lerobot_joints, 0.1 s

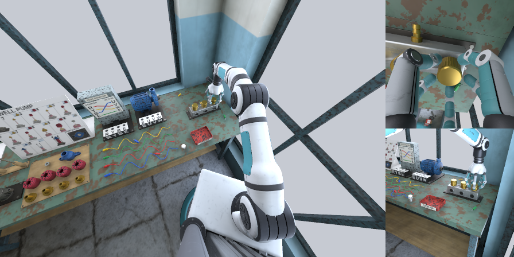R joints -23 60 55 0 64 116, 715 274 96, 0 0 -100, -6 -100 0, 54, tips 0 -35 147, 33 -10 146, 20 29 147, -20 28 147, -33 -10 147. Torso joints 630. Base. Head 18 58. Camera 9 210 811, 50 16 -85, 31 -95 0
{"j1.pos": -22.6, "j2.pos": 60.1, "j3.pos": 55.5, "j4.pos": 0.1, "j5.pos": 64.2, "j6.pos": 115.8, "grip.pos": 34, "thumb_x.pos": 0.0, "thumb_y.pos": -34.6, "thumb_z.pos": 146.8, "index_x.pos": 32.7, "index_y.pos": -10.2, "index_z.pos": 146.5, "middle_x.pos": 20.5, "middle_y.pos": 28.7, "middle_z.pos": 147.0, "ring_x.pos": -20.3, "ring_y.pos": 28.1, "ring_z.pos": 146.6, "little_x.pos": -32.9, "little_y.pos": -10.5, "little_z.pos": 147.1, "t1.pos": 630.1, "forward.pos": 0.0, "left.pos": 0.0, "turn_left.pos": 0.0, "pan.pos": 17.9, "tilt.pos": 58.3}

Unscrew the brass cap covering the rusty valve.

{"j1.pos": -22.6, "j2.pos": 60.3, "j3.pos": 55.2, "j4.pos": 0.0, "j5.pos": 64.4, "j6.pos": 137.3, "grip.pos": 28, "thumb_x.pos": 0.0, "thumb_y.pos": -28.6, "thumb_z.pos": 146.9, "index_x.pos": 27.7, "index_y.pos": -9.2, "index_z.pos": 146.5, "middle_x.pos": 17.5, "middle_y.pos": 23.7, "middle_z.pos": 147.0, "ring_x.pos": -17.3, "ring_y.pos": 24.1, "ring_z.pos": 146.6, "little_x.pos": -26.9, "little_y.pos": -8.5, "little_z.pos": 147.1, "t1.pos": 630.1, "forward.pos": 0.0, "left.pos": -0.1, "turn_left.pos": 0.0, "pan.pos": 17.8, "tilt.pos": 58.1}
